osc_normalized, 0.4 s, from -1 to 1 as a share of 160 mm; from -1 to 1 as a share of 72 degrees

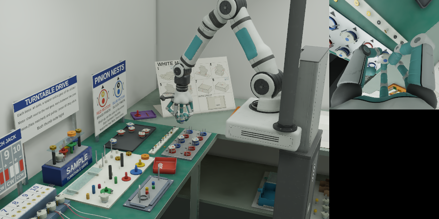R 500 -100 85, 0 0 -100, -18 -98 0, 28, tips 0 -21 147, 26 -8 109, 13 18 147, -13 18 147, -26 -8 109. Camera -348 1736 885, 43 -83 -35, -89 -46 0

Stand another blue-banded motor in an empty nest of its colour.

[-0.276, -0.068, 0.002, 0.000, -0.002, -0.464, 0.83, 0.000, 0.000, 0.000, 0.000, 0.000, 0.000, 0.000, 0.000, 0.000, 0.000, 0.000, 0.000, 0.000, 0.000, 0.000]
